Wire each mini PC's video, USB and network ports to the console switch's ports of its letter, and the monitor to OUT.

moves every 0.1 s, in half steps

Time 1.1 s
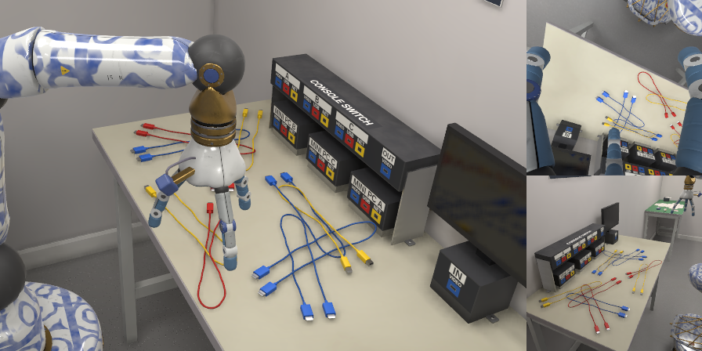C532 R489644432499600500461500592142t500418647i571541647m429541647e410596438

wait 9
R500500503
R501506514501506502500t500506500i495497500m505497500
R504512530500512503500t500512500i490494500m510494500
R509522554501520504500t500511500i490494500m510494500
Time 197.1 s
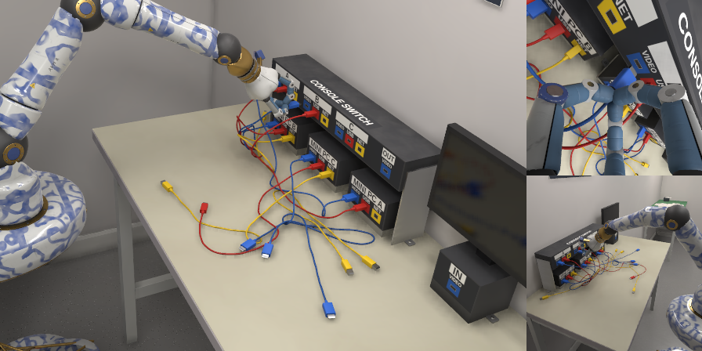C532 R528686618563570533569468435001t500491633i505503631m492506633e413616580

hold
hold
R501500502
R506502501
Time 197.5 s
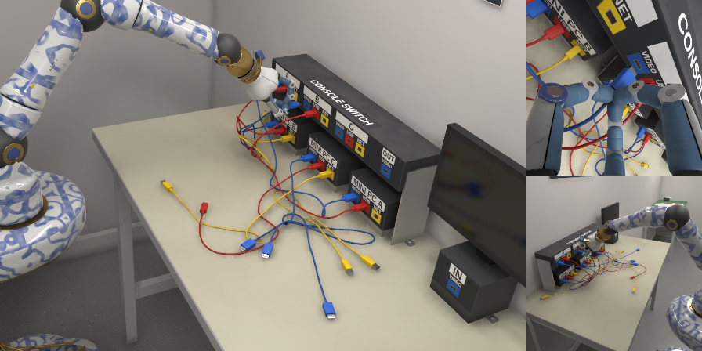C532 R528686618563570533569468435001t500491633i505503631m492506633e413616580

R510504503
R510504503
R508504504
R510504503
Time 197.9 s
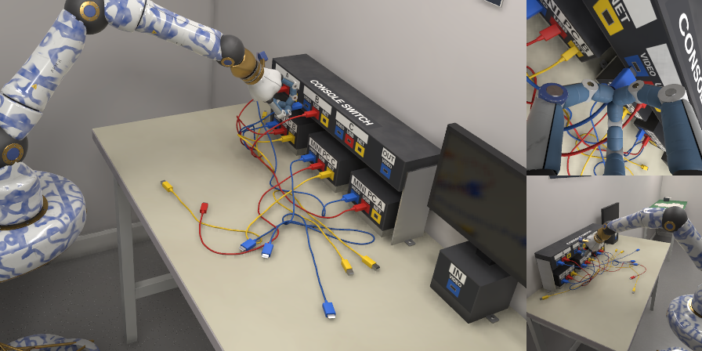C532 R530687618563570533569468435001t500491633i505503631m492506633e414618580

R511504501
R511502501
R510502503500502500500
R508500504498502501500
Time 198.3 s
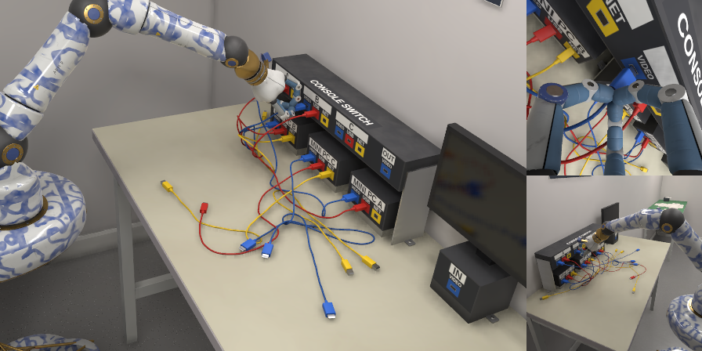C532 R532687619563570532569468435001t500491633i505503631m492506633e416620581

R509498505498502504500
R509496505498502504500t500509494m511492491
R513496507498504504500t500510493i491494493m512492490
R515498509t500511492i490493491m514491488
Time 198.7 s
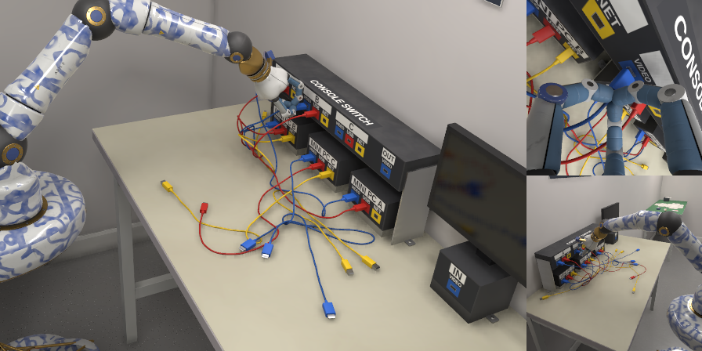C532 R533687620562573530569469434001t500491633i504503631m491506633e417622584

R516500508i489493491
R518502506
R522502508
R525502509
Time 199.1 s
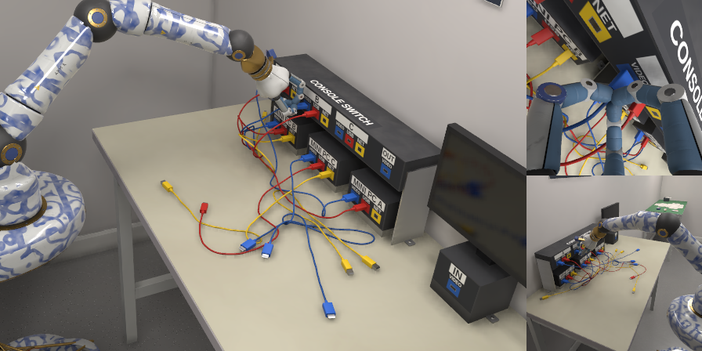C532 R534686620562573530569469434001t500490633i504502630m491505633e418624584

R527504509
R526502510
R530502512
R505504503500500500500
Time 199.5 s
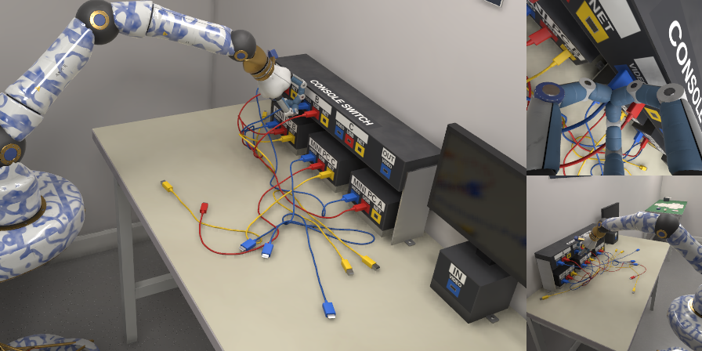C532 R535686620561573530569469435001t500489632i504502630m491504633e420625585

hold
hold
hold
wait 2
R507502502500502500500i490494492
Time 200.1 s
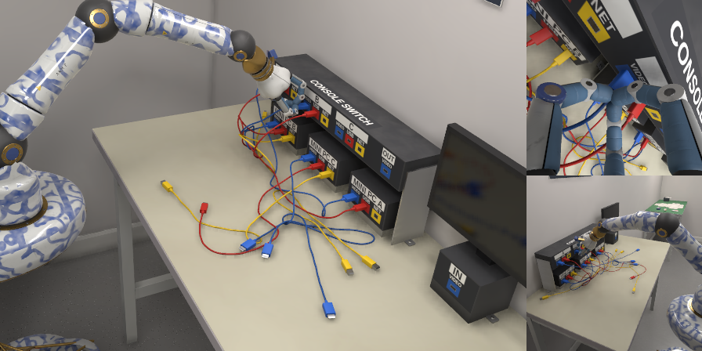C532 R535686620561573530569469435001t500490633i504502630m491505633e419624584

R506502501t500506495i496498496m508495493
R500500500t500498498i505503500m499500497
R493498495t500493499i510506502m494503499
R478488489t500492500i511506503m493504500
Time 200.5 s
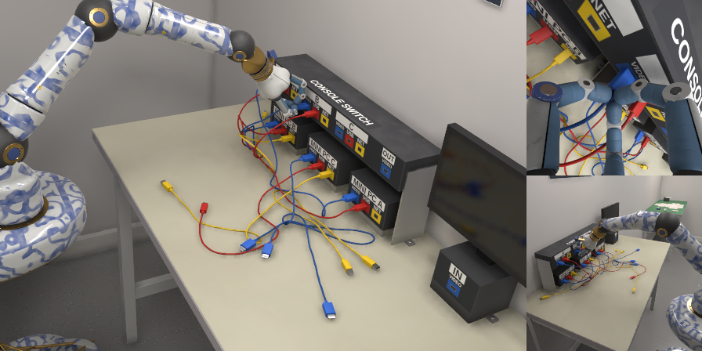C532 R534686619561573529569469434009t500486631i510506631m489506631e418623584

R465476485i507504502
R450466479t500498501i503502501m498502501
R434464481t500498500i503502500m498501500
R424478517t500493500i507504500m494504500
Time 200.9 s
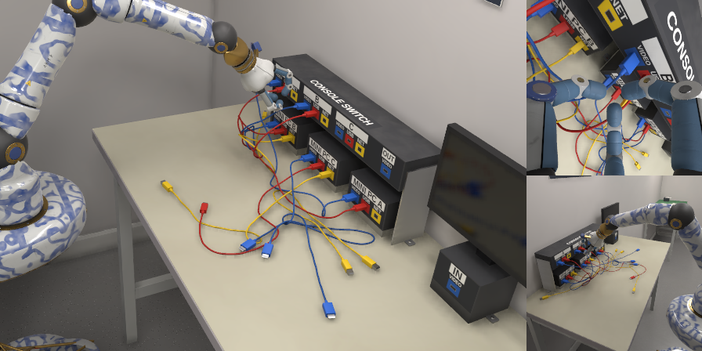C532 R522680616562573530568469434020t500481632i516509632m484509632e408614580

R420498561501498502500t500488500i511507500m489506500
R426512587501496502500t500485504i515508505m485508505
R431516593503496500500t500486509i516509512m484509512
R433518596t500483513i516509513m484510513
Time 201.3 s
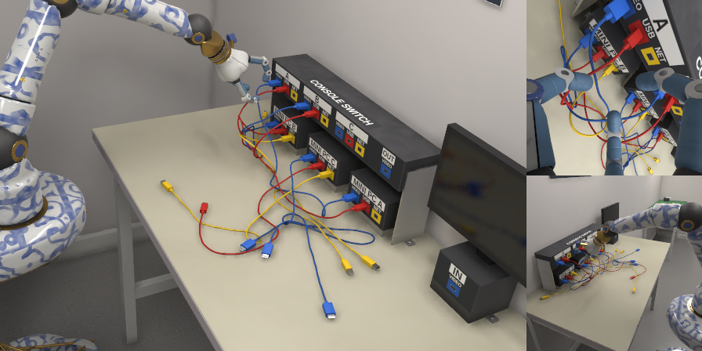C532 R507682634561572532570470435058t500464639i533519641m467519641e397612584

R433520596501498502500t500486510i512507509m488507509
R433518596503496500500
R434518593503496500500m498501501
R434518593503496500500
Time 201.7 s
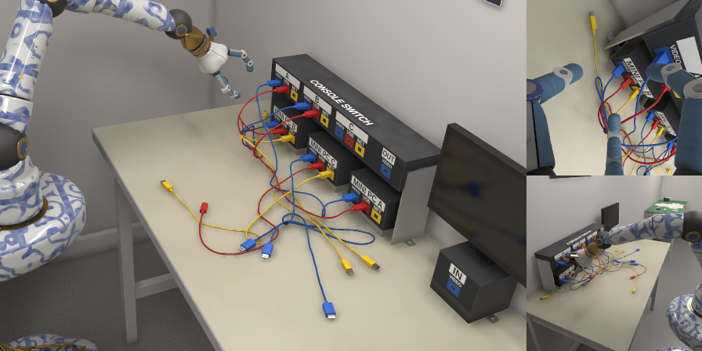C532 R493686654560572534571471436080t500452647i542524647m458524647e388616594

R433520596503496500500e456534548
R433518596503496500500e457538549
R432518595503496500500e459540545
R436518589503496500500e464540541
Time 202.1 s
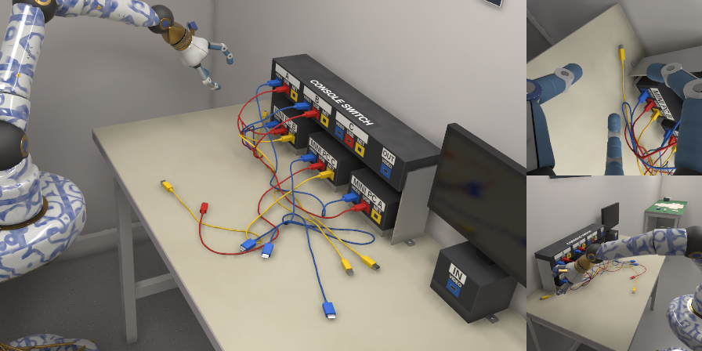C532 R479690675559572537573473438080t500452647i542524647m458524647e379623604

R441518583503496500500
R455512566
R468508546501498502500
R485504522
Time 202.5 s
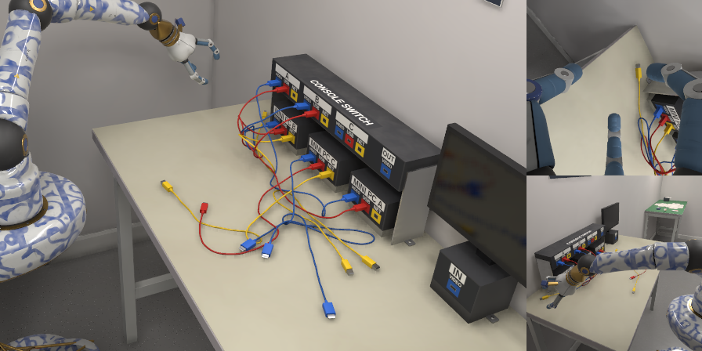C532 R470693688558572538574474438080t500452647i542524647m458524647e374631610

hold
hold
hold
hold
B506495500
